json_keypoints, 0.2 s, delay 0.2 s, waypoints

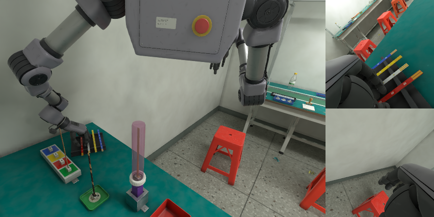R 479 -200 416, 0 0 -100, 100 0 0, 96, tips 15 -12 123, 26 105 124, 5 106 125, -16 106 122, -40 102 103. L 133 463 26, 3 -5 -100, -49 87 -6, 15, tips 15 -32 125, 22 -62 126, 5 -61 125, -11 -40 66, -27 -38 59. Base. Camera -568 -18 643, 89 8 -44, 13 -99 8
{"right": {"points": [478.9, -200.4, 535.5, 420.9, -200.2, 415.5, 536.9, -200.0, 415.5], "thumb": [15.0, -12.0, 123.1], "index": [25.9, 105.4, 124.4], "middle": [5.0, 106.3, 125.3], "ring": [-16.1, 106.2, 121.7], "little": [-39.7, 102.0, 103.2]}, "left": {"points": [129.3, 469.2, 145.3, 124.2, 478.5, 24.5, 141.4, 448.3, 26.5], "thumb": [14.9, -31.9, 124.6], "index": [21.8, -61.9, 125.5], "middle": [5.0, -61.4, 125.3], "ring": [-11.3, -40.2, 66.0], "little": [-27.1, -38.0, 59.1]}, "base": [0.0, 0.0, 0.000]}

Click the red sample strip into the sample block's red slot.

{"right": {"points": [479.0, -200.3, 535.6, 421.0, -200.1, 415.6, 537.0, -199.9, 415.6]}, "left": {"points": [127.7, 469.1, 143.3, 122.6, 477.7, 22.6, 139.1, 448.5, 24.5], "thumb": [15.1, -32.8, 123.8], "index": [21.5, -62.8, 125.6], "middle": [5.0, -61.5, 125.3], "ring": [-11.5, -40.3, 65.3], "little": [-27.4, -38.0, 59.2]}, "base": [-0.1, -0.1, 0.000]}
